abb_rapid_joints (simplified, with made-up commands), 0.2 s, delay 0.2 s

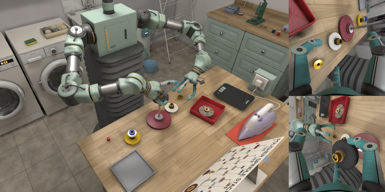R joints 73 34 -74 101 -99 62 -36, 514 16 218, 6 76 -65, -18 -63 -76, 118, tips 0 -88 144, 33 20 146, -65 37 146. L joints 59 61 -79 99 -75 54 -75, 473 201 90, 11 -76 -65, 22 -61 76, 127, tips 0 88 144, 44 -26 147, -67 -38 147. Torso joints 475. Base. Camera 1085 -547 941, -59 44 -68, 60 80 0
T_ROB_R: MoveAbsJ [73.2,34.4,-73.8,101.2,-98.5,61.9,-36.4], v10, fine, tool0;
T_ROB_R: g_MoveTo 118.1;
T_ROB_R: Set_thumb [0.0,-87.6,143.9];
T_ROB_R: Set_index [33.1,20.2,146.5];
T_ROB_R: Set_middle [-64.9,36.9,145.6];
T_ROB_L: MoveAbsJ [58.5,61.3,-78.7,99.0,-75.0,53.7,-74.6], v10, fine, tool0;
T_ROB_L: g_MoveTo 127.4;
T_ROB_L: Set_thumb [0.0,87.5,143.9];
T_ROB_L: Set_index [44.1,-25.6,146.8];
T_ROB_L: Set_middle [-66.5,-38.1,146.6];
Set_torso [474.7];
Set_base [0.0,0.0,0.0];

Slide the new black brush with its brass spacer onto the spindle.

T_ROB_R: MoveAbsJ [71.3,34.4,-74.4,100.6,-99.0,60.6,-37.4], v50, fine, tool0;
T_ROB_R: g_MoveTo 102.7;
T_ROB_R: Set_thumb [0.0,-87.9,144.7];
T_ROB_R: Set_index [28.0,19.8,145.5];
T_ROB_R: Set_middle [-61.0,35.5,146.7];
T_ROB_L: g_MoveTo 127.1;
T_ROB_L: Set_thumb [0.0,87.8,144.3];
T_ROB_L: Set_index [44.5,-25.8,146.8];
T_ROB_L: Set_middle [-66.4,-38.2,146.7];
Set_base [0.1,-0.2,0.0];
